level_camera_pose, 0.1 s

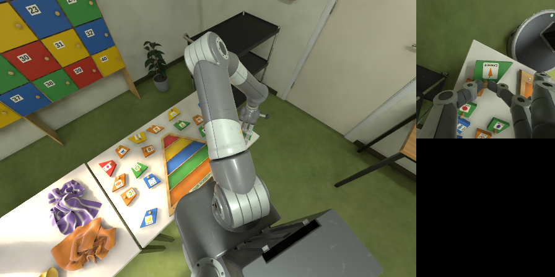R 224 852 607, 0 100 0, -39 0 -92, 6, tips 0 -17 175, 30 107 171, 0 13 178, -30 107 171. Base. Camera 945, 0 85 53, 100 0 0
R556713402500600500461500408006t500500500i500500500m500500500r500500500 B500500500

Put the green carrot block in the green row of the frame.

R554713400500600500506500400000t500520491i500502499m500468483r500502499
